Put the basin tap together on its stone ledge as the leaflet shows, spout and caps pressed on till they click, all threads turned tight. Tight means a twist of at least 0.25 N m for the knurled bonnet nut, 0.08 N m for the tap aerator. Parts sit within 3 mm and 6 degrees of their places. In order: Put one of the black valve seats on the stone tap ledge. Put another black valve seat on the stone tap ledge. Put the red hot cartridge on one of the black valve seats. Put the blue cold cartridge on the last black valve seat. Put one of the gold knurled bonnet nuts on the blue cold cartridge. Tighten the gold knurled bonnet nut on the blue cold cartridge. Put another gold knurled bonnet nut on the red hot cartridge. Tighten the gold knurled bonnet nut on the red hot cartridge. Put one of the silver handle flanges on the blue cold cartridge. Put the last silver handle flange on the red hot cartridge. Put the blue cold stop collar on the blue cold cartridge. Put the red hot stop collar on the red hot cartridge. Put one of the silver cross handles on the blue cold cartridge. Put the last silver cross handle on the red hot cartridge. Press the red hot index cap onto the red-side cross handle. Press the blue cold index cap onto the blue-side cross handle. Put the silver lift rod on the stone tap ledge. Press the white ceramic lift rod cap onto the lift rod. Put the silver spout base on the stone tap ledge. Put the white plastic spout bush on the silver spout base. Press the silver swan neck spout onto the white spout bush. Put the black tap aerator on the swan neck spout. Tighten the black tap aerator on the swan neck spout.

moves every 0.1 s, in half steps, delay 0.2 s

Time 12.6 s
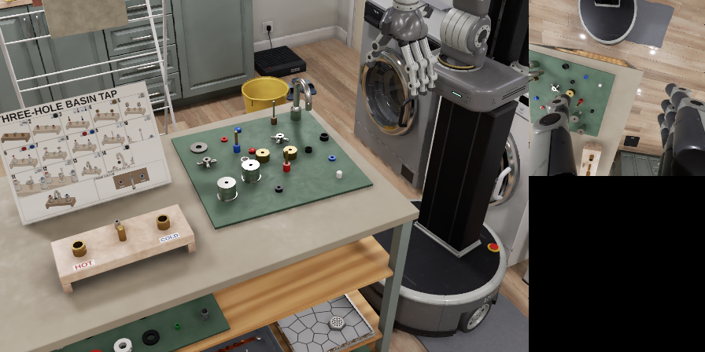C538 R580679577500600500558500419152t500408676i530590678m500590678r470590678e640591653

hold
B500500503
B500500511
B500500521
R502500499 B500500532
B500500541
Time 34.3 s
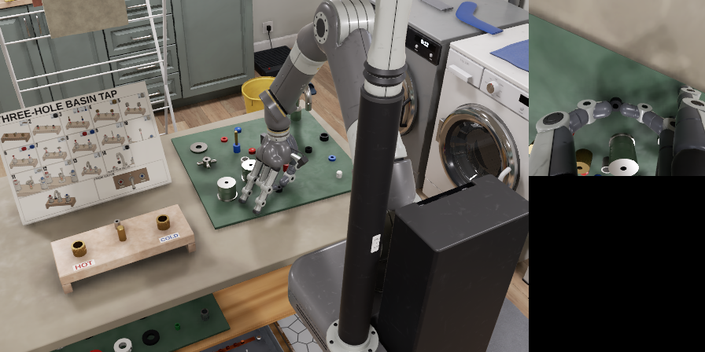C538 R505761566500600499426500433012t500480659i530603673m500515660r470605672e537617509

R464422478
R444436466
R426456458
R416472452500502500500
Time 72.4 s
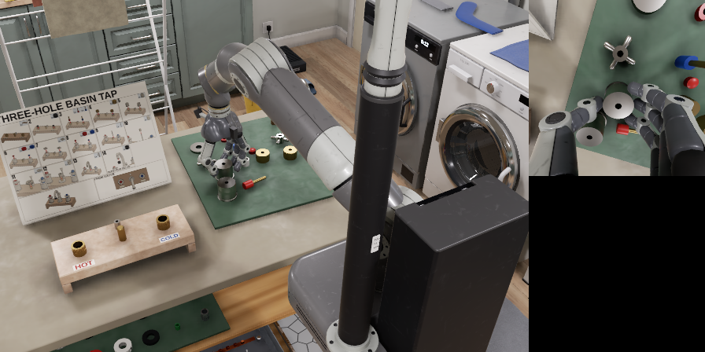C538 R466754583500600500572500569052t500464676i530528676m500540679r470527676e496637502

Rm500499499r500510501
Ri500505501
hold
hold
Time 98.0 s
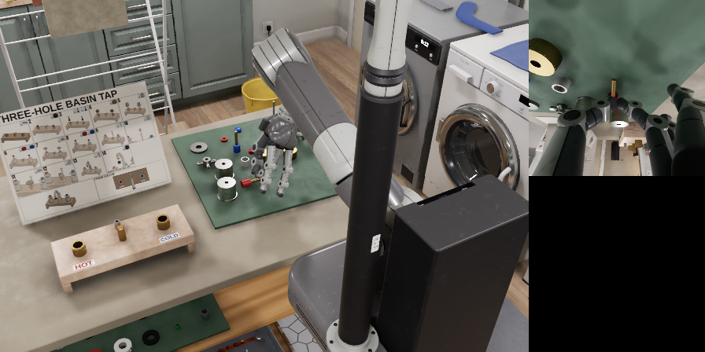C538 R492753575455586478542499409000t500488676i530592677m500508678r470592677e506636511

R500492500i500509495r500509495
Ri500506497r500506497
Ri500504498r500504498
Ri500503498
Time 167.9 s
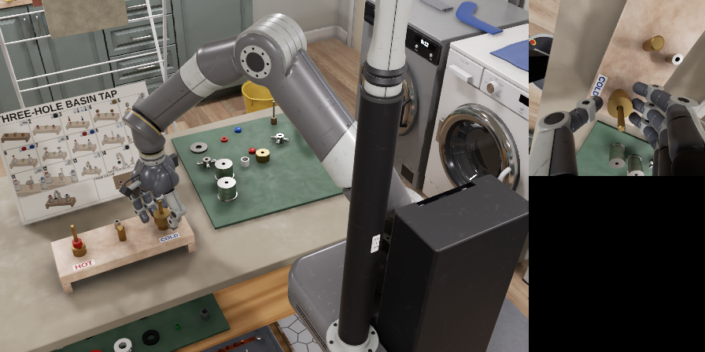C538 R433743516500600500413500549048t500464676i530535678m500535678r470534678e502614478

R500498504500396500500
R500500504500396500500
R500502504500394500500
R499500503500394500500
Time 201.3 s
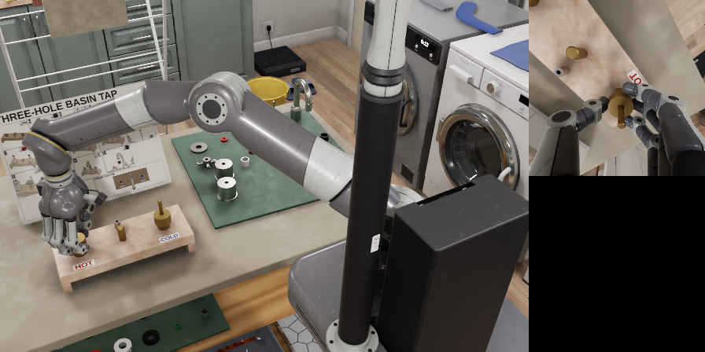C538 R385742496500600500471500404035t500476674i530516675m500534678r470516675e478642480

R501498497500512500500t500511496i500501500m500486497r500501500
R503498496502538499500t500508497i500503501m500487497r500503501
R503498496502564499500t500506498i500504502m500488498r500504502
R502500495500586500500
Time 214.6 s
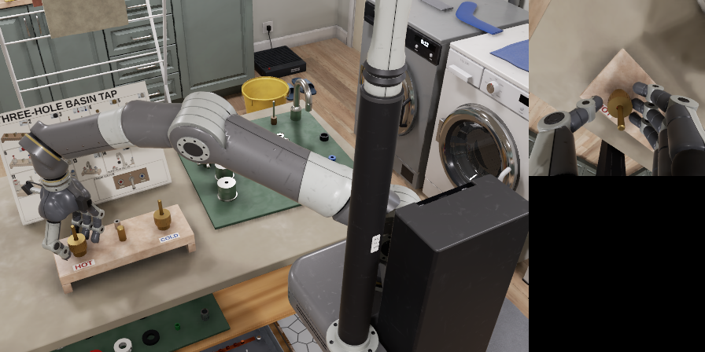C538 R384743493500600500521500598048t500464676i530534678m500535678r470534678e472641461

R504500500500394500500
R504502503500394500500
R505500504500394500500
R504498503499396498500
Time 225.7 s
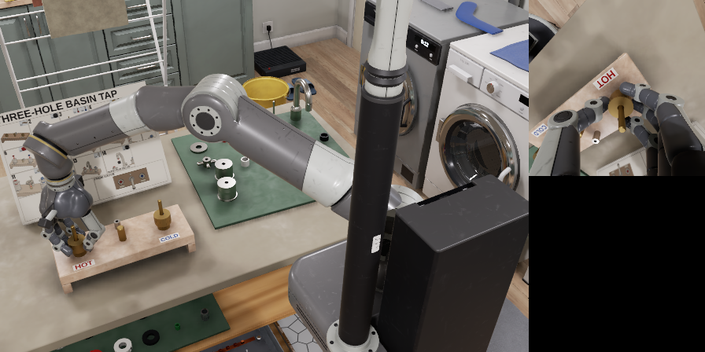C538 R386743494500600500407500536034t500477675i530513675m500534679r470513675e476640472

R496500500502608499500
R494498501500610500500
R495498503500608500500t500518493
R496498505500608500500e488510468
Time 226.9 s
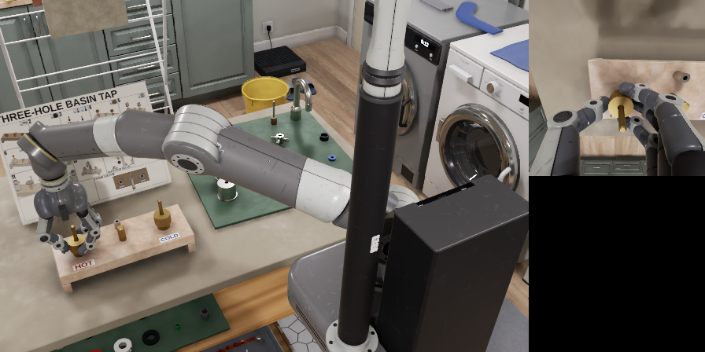C538 R383743494500600500598500521034t500477675i530512675m500534679r470512675e469646453

R504498507500598500500
R506500506500582500500t500516494r500501500
R505498502500554500500t500515495m500480495r500501501
R504500500500524500500t500514495i500501500r500502501
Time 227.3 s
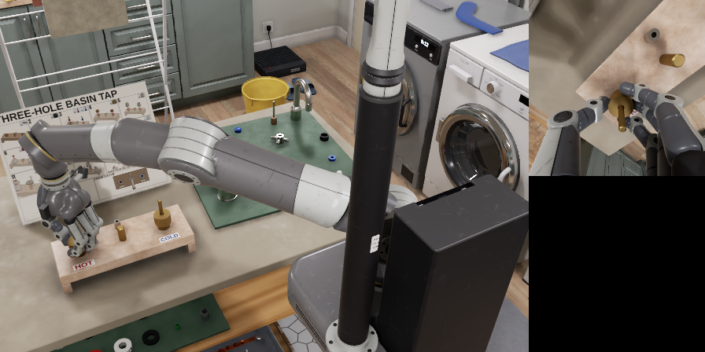C538 R383743495500600500588500452034t500477675i530513675m500534679r470513675e467649449

hold
Rt500514495i500502500
Rt500513495r500501500
R506500503500514500500
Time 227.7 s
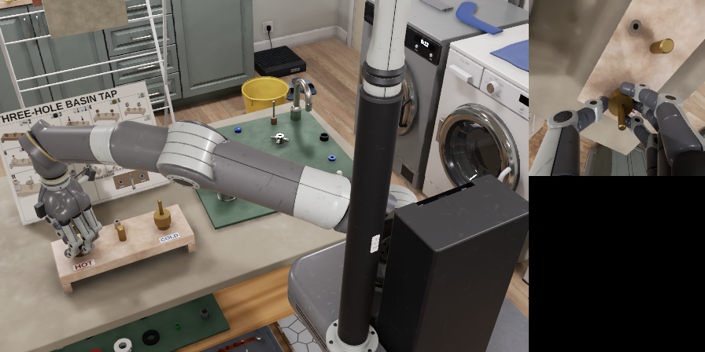C538 R383743495500600500582500443035t500476676i530513675m500534679r470514675e467649448

R506500503500534500500
R506500503500532500500t500515495
R505500502500516500500
Rt500516494i500499500m500480494r500499500
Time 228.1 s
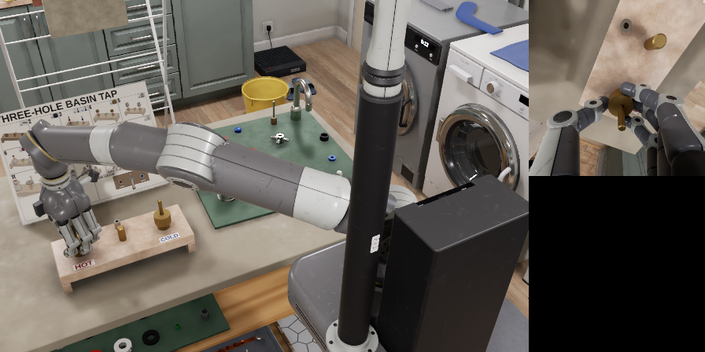C538 R383743495500600500572500431034t500476676i530514675m500533679r470515675e467649448

hold
Rt500515495m500481495
Rt500507498m500491498
Rt500499500i500501500m500500501r500501500
Rt500498500i500503500m500502500r500503500
Rt500497500i500504500m500503500r500504500
Rt500497499i500505500m500504499r500505500
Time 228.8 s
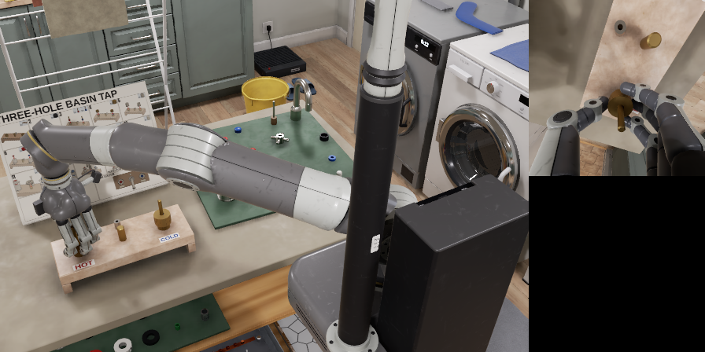C538 R384743495500600500571500430037t500474676i530514675m500535680r470515675e467649447

Rt500491499i500513501m500507499r500513501
Rt500491500i500514502m500502499r500513502
Rt500494500i500512502m500498499r500511502
Ri500507502m500494500r500506502
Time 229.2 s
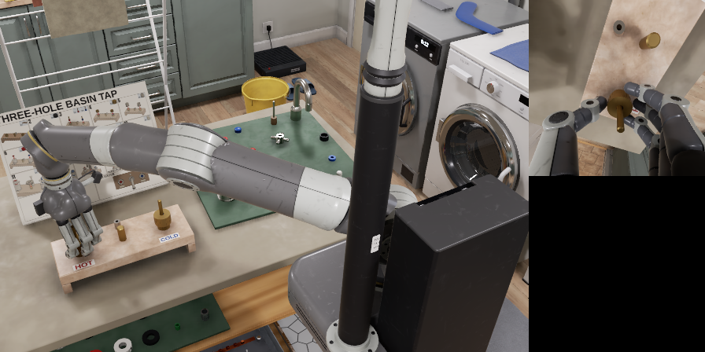C538 R384743495500600500571500429050t500467675i530526676m500540679r470526676e467649447

Rt500498500i500505501m500495500r500505501
R500500500500488500500
R500500500500466500500
R499498498500444500500
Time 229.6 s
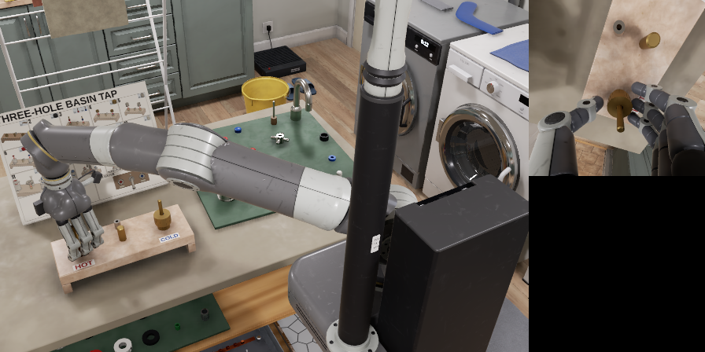C538 R384743495500600500573500432047t500464675i530533678m500535678r470533678e467649447

R499498498500426500500r500501500
R499498498500416500500
R498500496500416500500
R499500498500426500500
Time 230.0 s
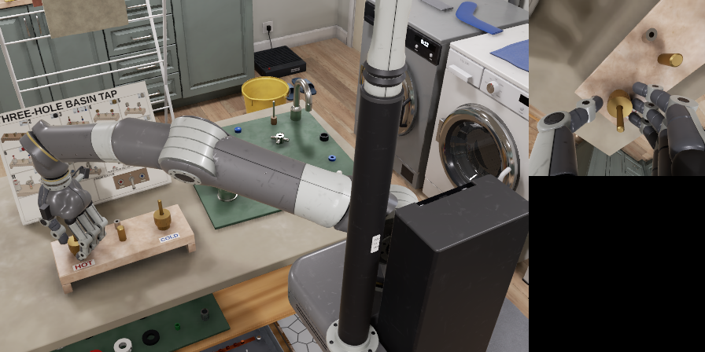C538 R384743495500600500596500471047t500464675i530534678m500535678r470534678e467648450

R501500497500440500500
R502500499500462500500
R500500500500484500500
hold
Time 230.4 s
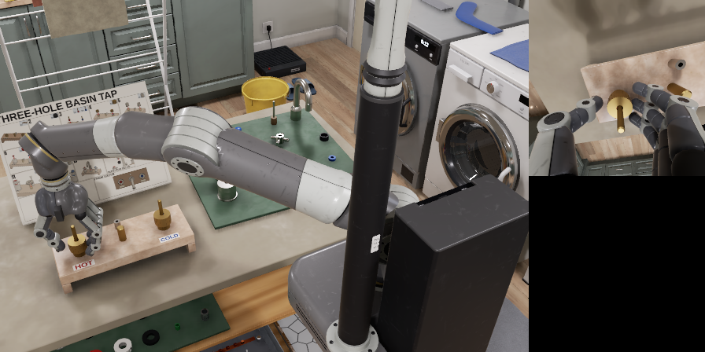C538 R384743494500600500597500524048t500464675i530534678m500535679r470534678e469645453

Rm500498499r500499500
Rt500509500i500491500m500499499r500491500
Rt500511500i500489500m500499500r500488500
Rt500511500i500488500r500488500
Rt500501500i500501500m500498500r500501500
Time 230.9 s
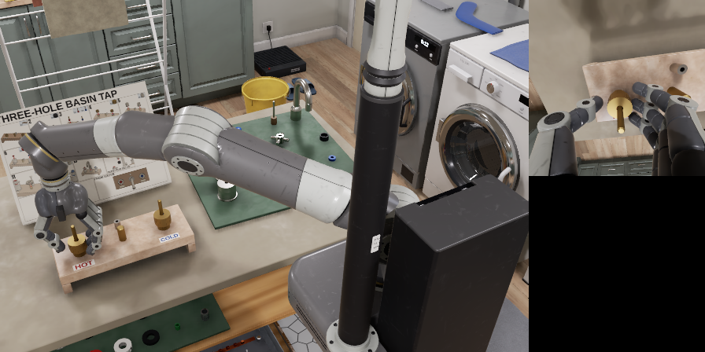C538 R383743494500600500597500526044t500467676i530530678m500534678r470530678e469645454

Rt500508496i500499498m500492498r500499498
Rt500519491i500494496m500486496r500494496
Rt500525488i500488495m500482495r500488495
R502498499t500523490
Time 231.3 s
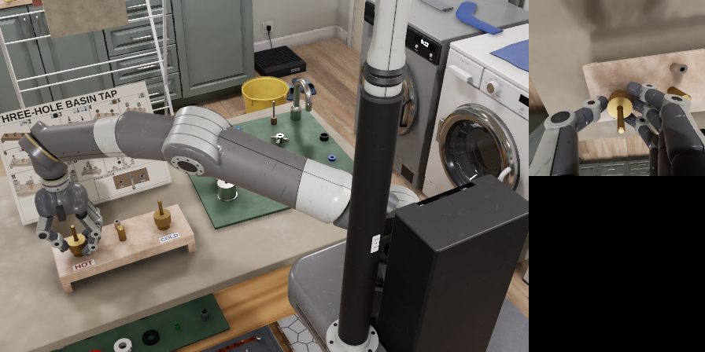C538 R383743494500600500597500526037t500473675i530525677m500534678r470525678e469645454

Rt500524490i500491499m500477495r500491498
Rt500524490m500476494
Rt500524490i500496500m500475494
Rt500525489i500497499m500473493r500497500
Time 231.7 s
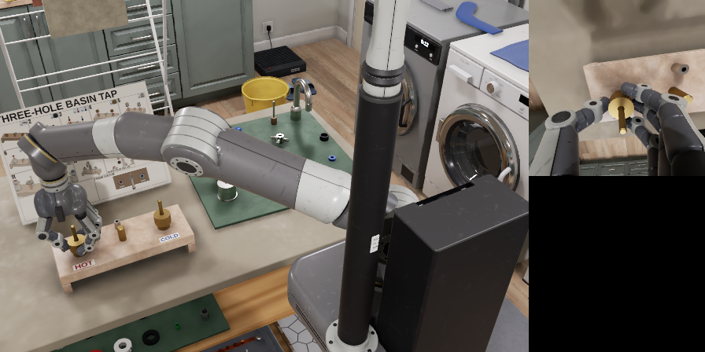C538 R383744494500600500597500526033t500478673i530512673m500534678r470512673e469646454

hold
R505498502498514501500
R505498502498536501500t500524490
R505498502500536500500
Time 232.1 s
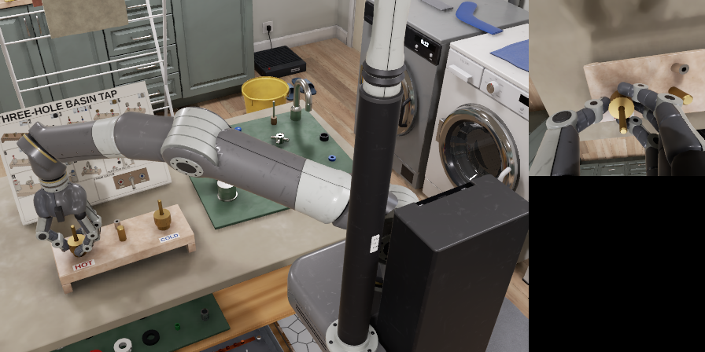C538 R383744494500600500597500524033t500478674i530509673m500535678r470510673e468646454

R506496503501520502500t500522491i500500501m500474493
Rt500521491i500501501
R506498503t500520492i500502501m500474493r500501500
Rt500518493i500503501m500475494r500502501
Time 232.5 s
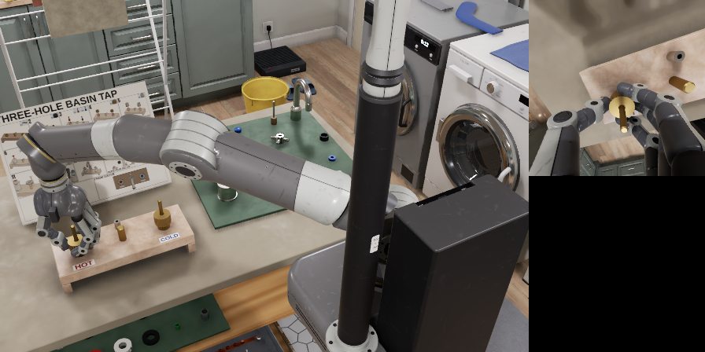C538 R383744494500600500600500507033t500479674i530508673m500535679r470509673e468646452

R506498503500516500500t500517493m500476494
R505498504500534500500i500503501r500502501
R505498504498534501500t500516494m500477494
R505498504498520501500i500503501
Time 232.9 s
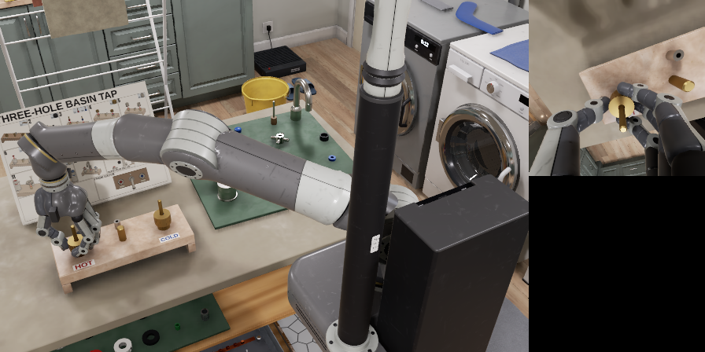C538 R383743494500600500600500500034t500478674i530509673m500535679r470510674e468647452

R507498505500508500500i500504502
Rr500501501
Rt500515494m500478494
Rt500507497i500501500m500490498
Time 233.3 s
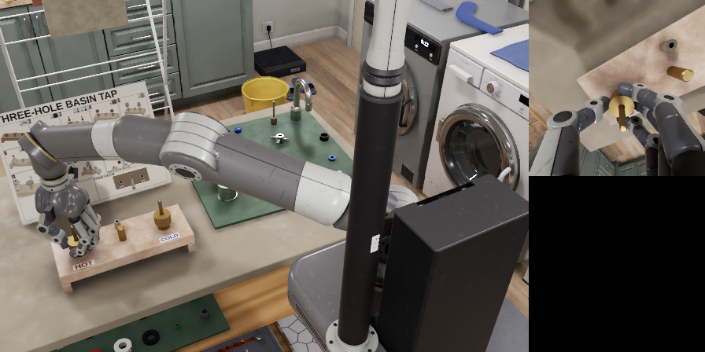C538 R383743494500600500599500489034t500477675i530509673m500535679r470511674e468647451

R505500504t500500499i500499499m500501500r500499499
Rt500499500i500501499m500502500r500501499
Rt500498500i500503500m500503500r500503500
Rt500497500i500505500m500504500r500505500
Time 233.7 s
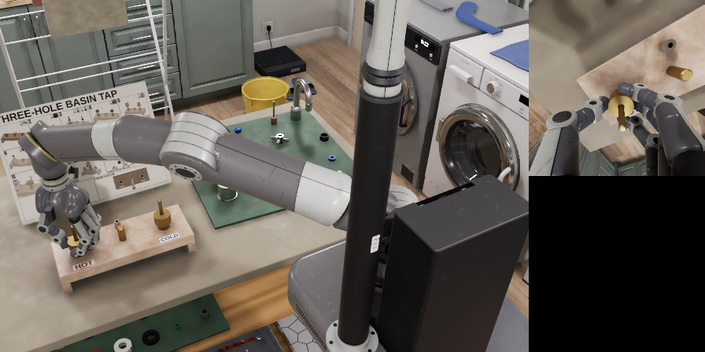C538 R383743494500600500599500488037t500475675i530509673m500536679r470512674e468647451

Rt500491500i500516503m500508500r500515502
Rt500488500i500519503m500505499r500518502
Rt500491501i500517504m500501499r500516503
Ri500511502m500496499
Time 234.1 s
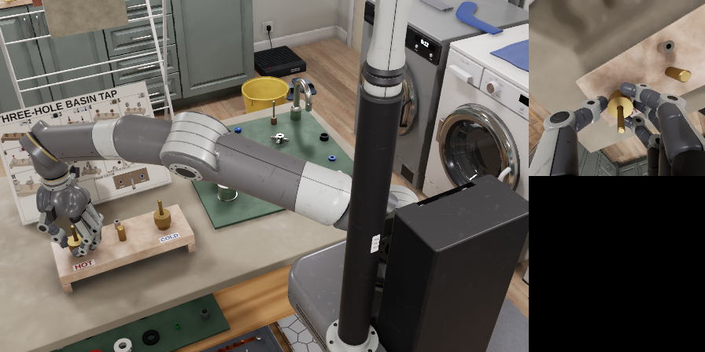C538 R383743495500600500599500488049t500470675i530519675m500542679r470521675e468647452

Ri500506502m500494500r500505502
Rm500494500
hold
Ri500501500r500501500
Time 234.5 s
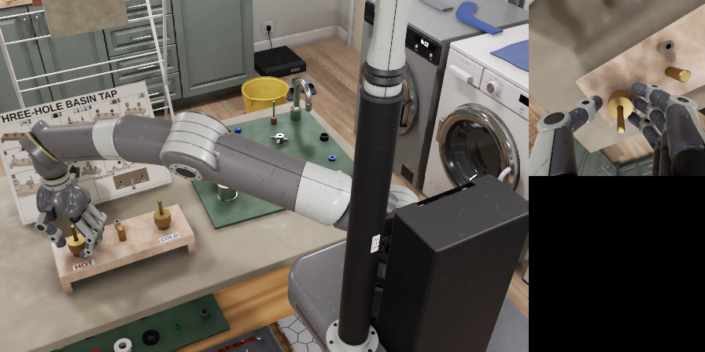C538 R383743495500600500599500488052t500463676i530534678m500538678r470534678e468647451

hold
Rm500499500
R500488500
R502472499i500501500r500501500
R509452509t500494500i500507500m500506500r500507500
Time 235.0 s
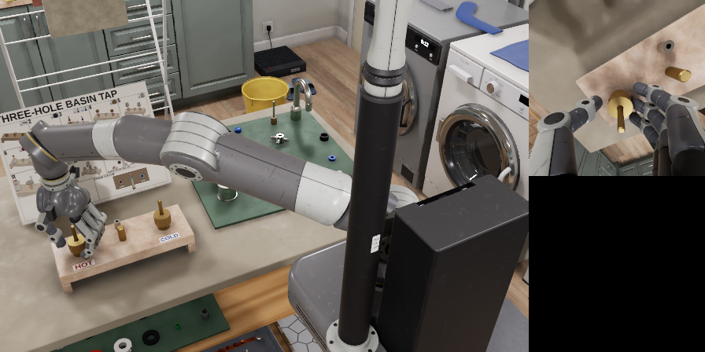C538 R383743495500600500599500488050t500463676i530535678m500536678r470535678e468646451

R520436521m500507500
R540442542m500505500r500505500
R561460563t500497500
R573474577
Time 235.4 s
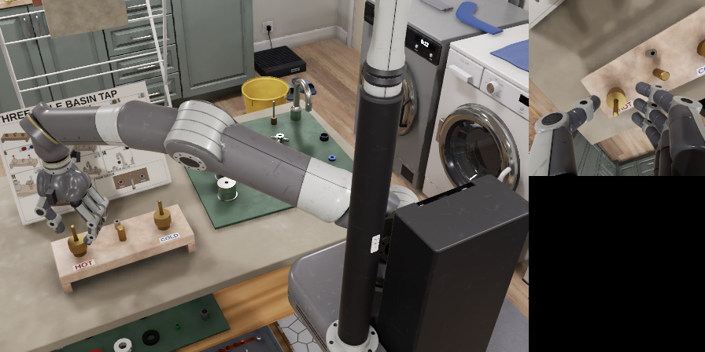C538 R386732498499600500599501488059t500459676i530540678m500541678r470540678e471641452

R574478581
R575480578
R575480578
R576484580
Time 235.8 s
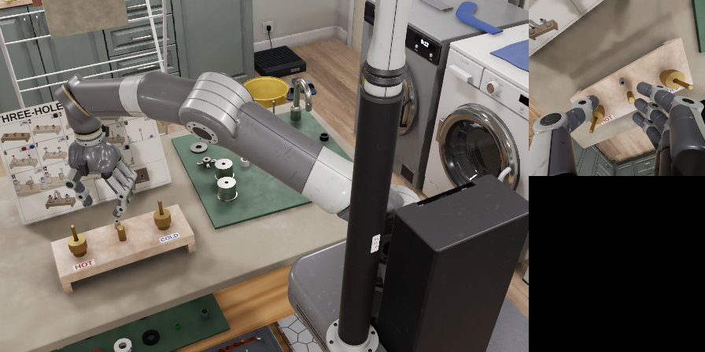C538 R404726517499600500599501488061t500457676i530541678m500541678r470541678e479629458

R576492580
R573504579
R573514579
R575520578
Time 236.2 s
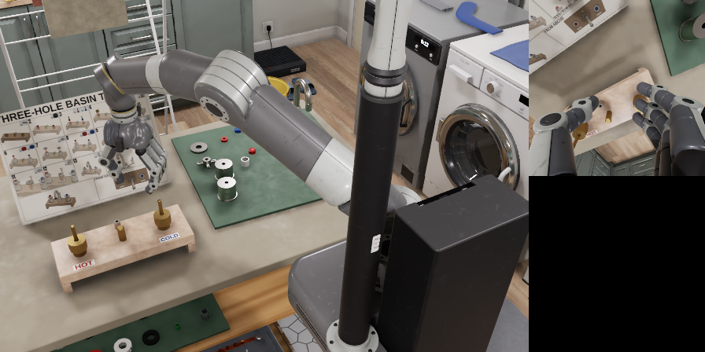C538 R420724535499600500599501488061t500457676i530541678m500541678r470541678e485625466

R575520578
R573520579
R573520579
R575522578
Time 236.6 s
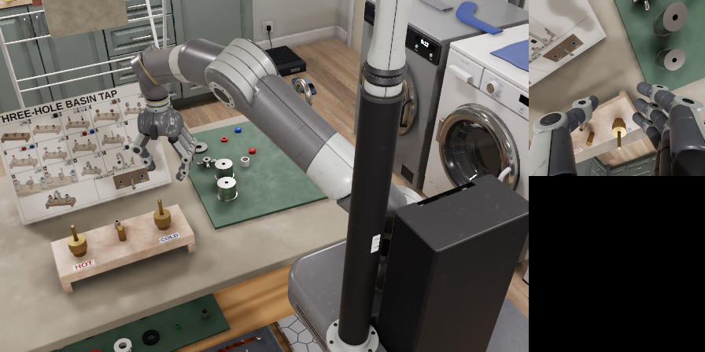C538 R437728552500600500599500488061t500457676i530541678m500541678r470541678e489625476

R575520578
R575520578
R573522579
R567526571
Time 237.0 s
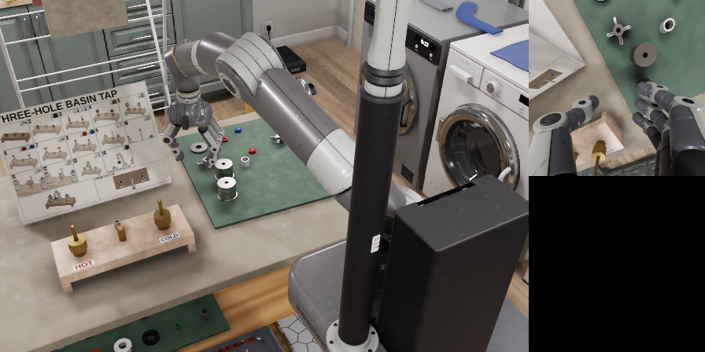C538 R453733570500600500599500488061t500457676i530541678m500541678r470541678e492627487

R556536559
R536540538
R516538517
R504526503
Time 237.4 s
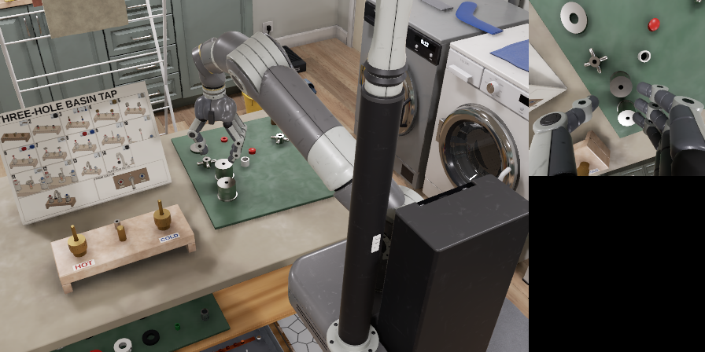C538 R465741583500600499599500488061t500457676i530541678m500541678r470541678e495633498

R502512499
hold
hold
hold
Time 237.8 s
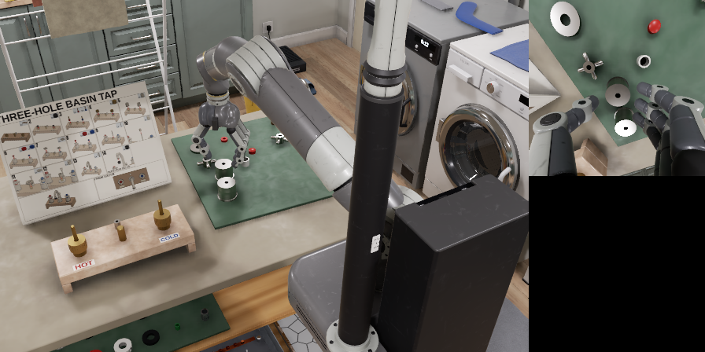C538 R466744583500600500599500488061t500457676i530541678m500541678r470541678e495634498

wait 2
R500510500
R500522500
R501532502
R500536500
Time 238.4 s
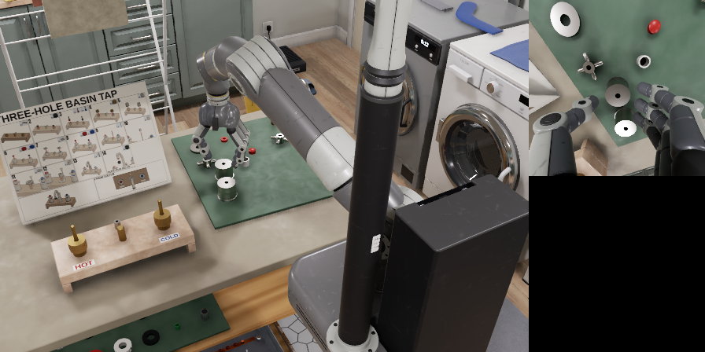C538 R466745583500600500599500488061t500457676i530541678m500541678r470541678e495634499

R500532500
R500524500
R500510500
hold
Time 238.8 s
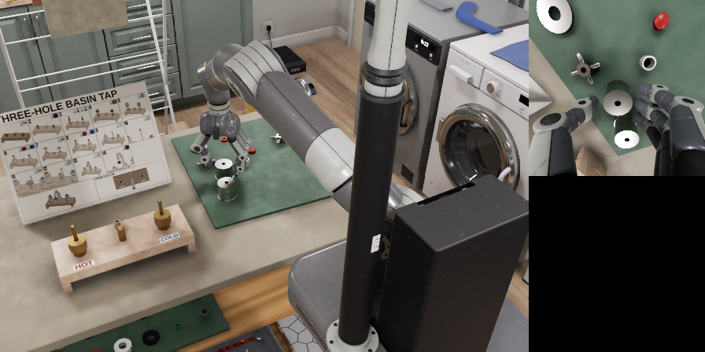C538 R466753584500600500599500488061t500457676i530541678m500541678r470541678e493638500

hold
Rt500504500i500496500m500496500r500495500
Rt500512500i500488500m500488500r500488500
R500500500t500512500i500488500m500488500r500488500
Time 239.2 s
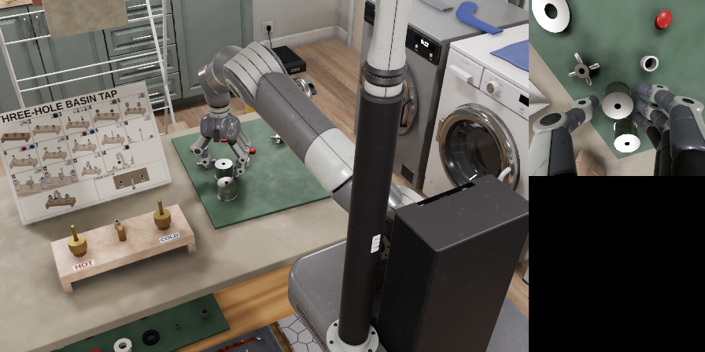C538 R466754584500600500599500488060t500457676i530541678m500541678r470540678e493638501

Rt500504499i500498499m500498499r500498499
Rt500508497i500499499m500496498r500499499
Rt500517494i500496498m500491497r500495498
Rt500521493i500491498m500487497r500491498
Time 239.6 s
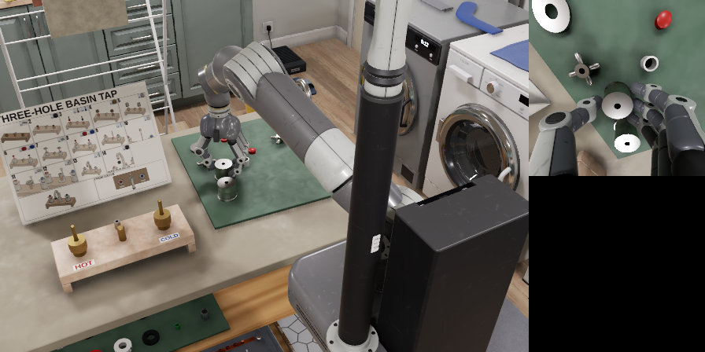C538 R466754584500600500599500488048t500465676i530533677m500536678r470532678e493639501

Rt500518494m500486497
Rt500518495i500492499m500479496r500492499
Rt500518495i500493499m500475495r500494499
hold
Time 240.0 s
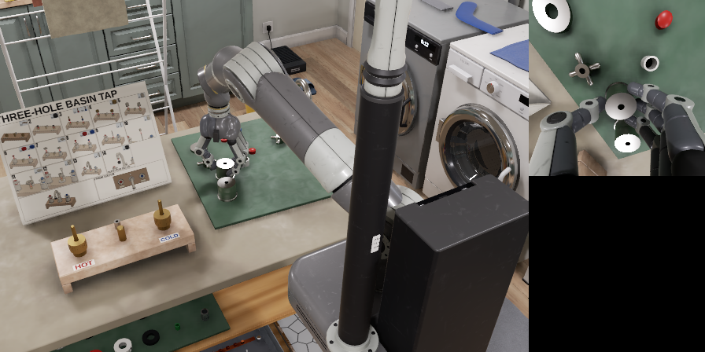C538 R465754584500600500599500488045t500471674i530525676m500539678r470523676e493638501

R502498499t500517495i500496499
R498486496t500515496i500498499m500482496r500500501
R496470493t500513497i500499500m500483497r500501501
R491444482t500511497r500502500
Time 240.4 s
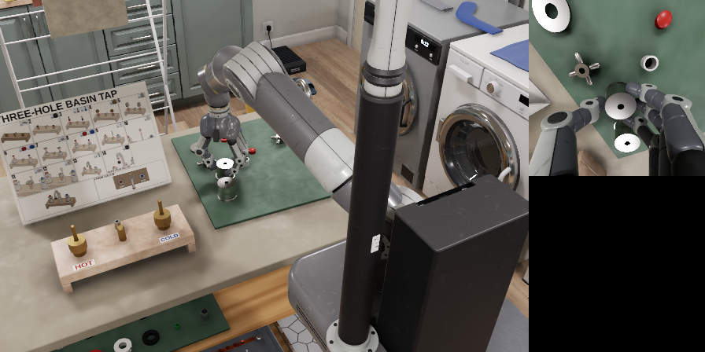C538 R465753583500600500599500488045t500471674i530523676m500538679r470521676e493638500

R483426468t500510498i500500501m500484497r500502500
R473424449t500507498m500485497r500502500
R465432435499498498500t500506498i500501500r500502500
R460446424t500505499i500502500r500502501
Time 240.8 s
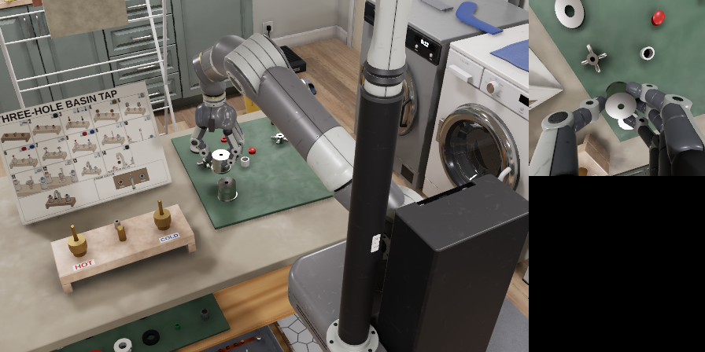C538 R462739576499600500599501488045t500470675i530524677m500539679r470523676e494629492

R457456419t500505499m500486497r500502501
R456462417t500506499i500501500m500483496
R456462417500498500500
R455462415t500508498i500499500r500499500
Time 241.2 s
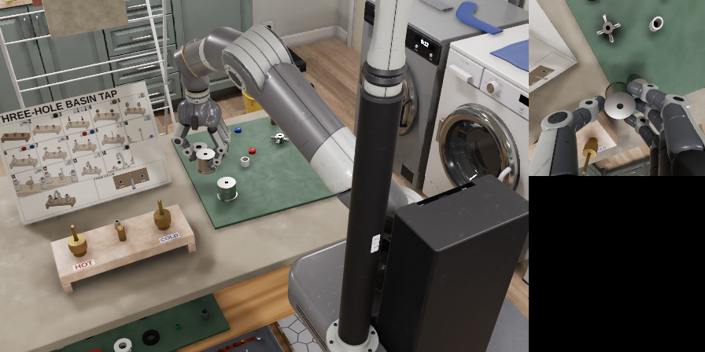C538 R453729559500600500599500488046t500469676i530526677m500538679r470525677e495620478

R455460415497498499500
R456462417
R454462418499498498500t500508498m500487498
R455462415
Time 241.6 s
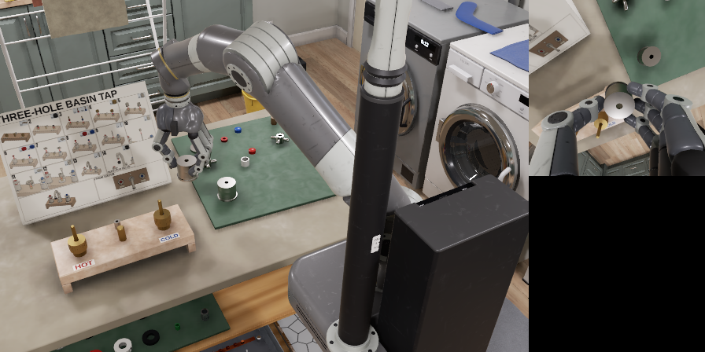C538 R443720540500600500599501490045t500468676i530525677m500537679r470524677e497613466

R456464417t500507498i500501500r500501500
R461476426498498501500m500488497
R465488439498498501500t500506498
R479506461t500506499m500487497
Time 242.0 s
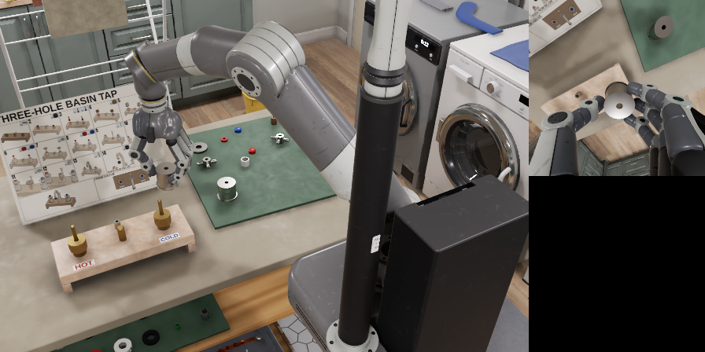C538 R435714524500600501600500491046t500468676i530525677m500537679r470524677e499610458

R490518481m500486497
R497516495t500509498i500499500m500485497r500499500
hold
Rm500486497
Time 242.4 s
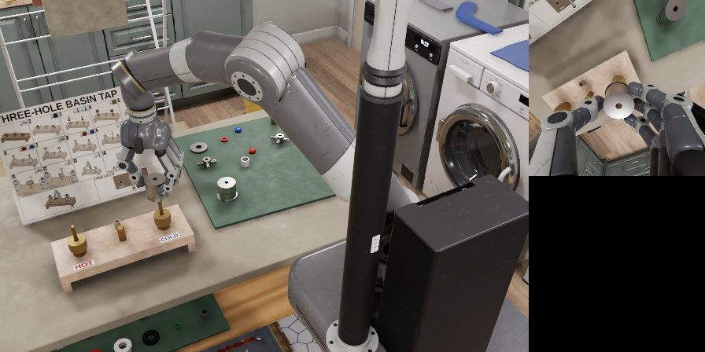C538 R431716516500600500600500491046t500467676i530526677m500536679r470525677e498610454

Rm500488498
Rt500508498i500501500r500501500
hold
Rt500507498m500488497
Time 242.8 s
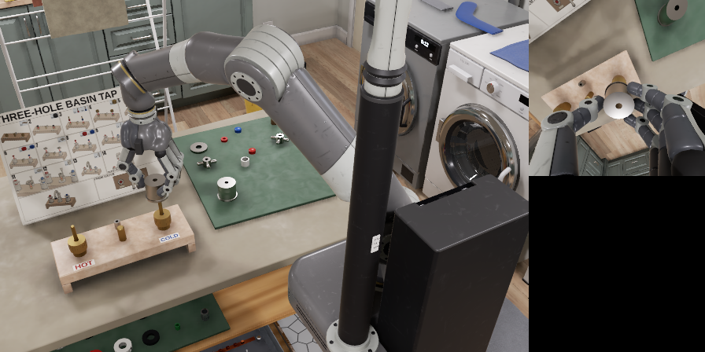C538 R431716516500600500600500491046t500468676i530525677m500537679r470524677e498610454

Rt500506498
Rm500487497
Rt500507498
R502502499t500510498i500499500m500486497r500499500
R502512499501500497500
R503526501502500495500t500511498m500485497
R503542501t500510498m500487497
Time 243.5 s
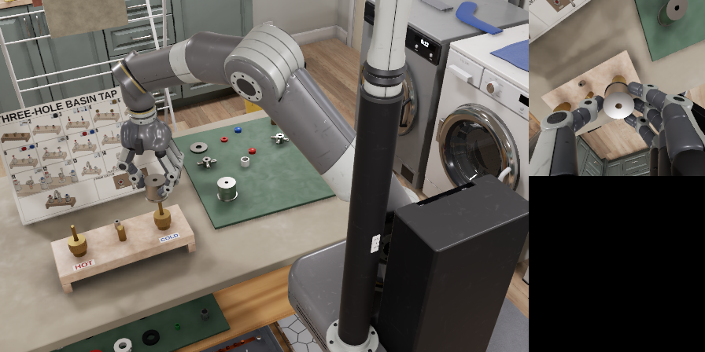C538 R431716516500600500600500491045t500467676i530526677m500536679r470525677e498611454

R502552499501500497500t500508498
R501544502t500507498i500501500m500488497r500501500
R500534500t500506498
R502528499t500505499i500502501m500489498
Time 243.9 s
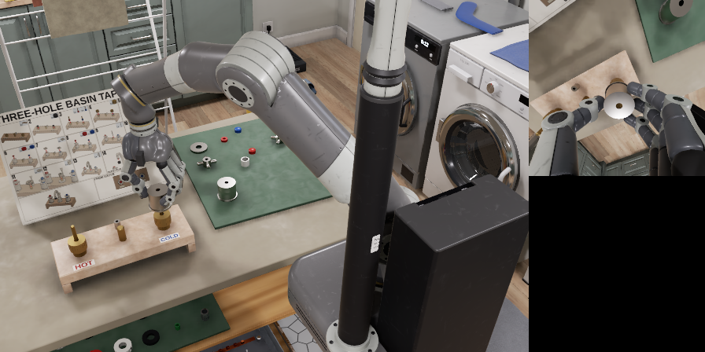C538 R431726516503600501600497492045t500468676i530525677m500537679r470524677e493614455

R502526499
R500536500t500507498m500487497
R500548500i500499500
R500540500
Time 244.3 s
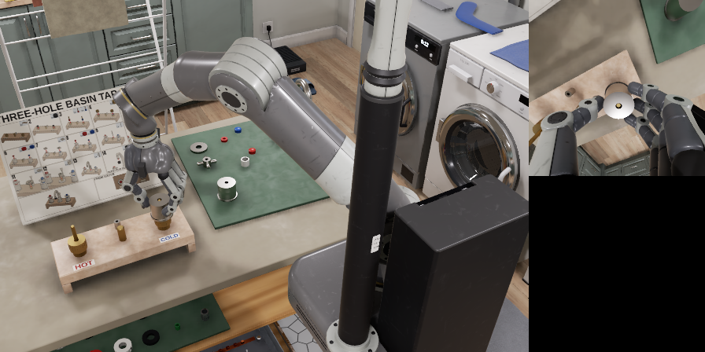C538 R431733517503600501600497491046t500467676i530527678m500536679r470525677e490617455

R500526500
R502510499
R502502499
hold
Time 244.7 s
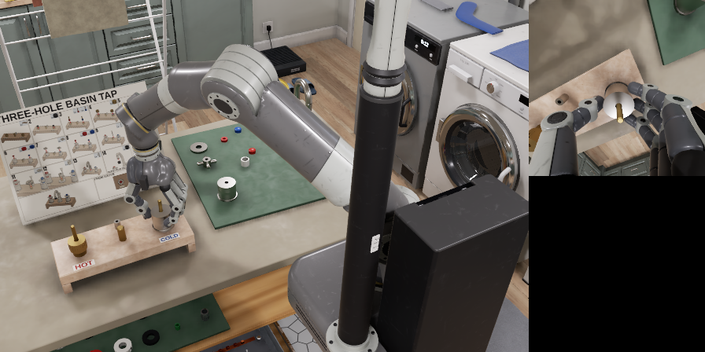C538 R431741517503600501600497491046t500467676i530526678m500536679r470525677e488619456

hold
Rt500504499m500493499
Rt500499500m500499500
Rt500498500i500502500m500502500r500502500
Rt500497500i500503500m500503500r500503500
Rt500496500i500505500m500504500r500505500
